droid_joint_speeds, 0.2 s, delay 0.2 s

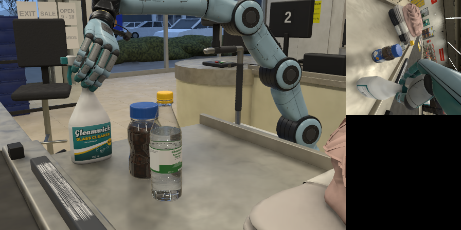R joints 104 25 6 58 45 74 -121, 201 -786 204, -1 -54 -84, 100 -1 0, 21, tips 19 35 148, 25 75 149, 5 73 149, -15 67 145, -32 71 130. Camera 1009 -1073 340, -81 53 -26, 55 83 -1

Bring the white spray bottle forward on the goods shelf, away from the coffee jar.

[0.00, 0.01, -0.02, -0.04, -0.01, 0.03, 0.04, 0.95, 0.000, 0.000, 0.000, 0.000, 0.000, 0.000, 0.000, 0.000, 0.000, 0.000, 0.000, 0.000, -0.005, 0.002, -0.001]
